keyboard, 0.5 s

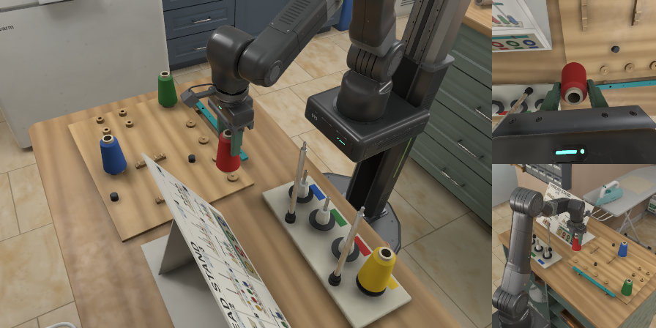R -13 608 657, -1 100 0, -52 -1 86, 45. Base. Camera 764, 3 72 70, 100 -4 0

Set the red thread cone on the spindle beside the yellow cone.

> d114 r39 s31 e1 x5
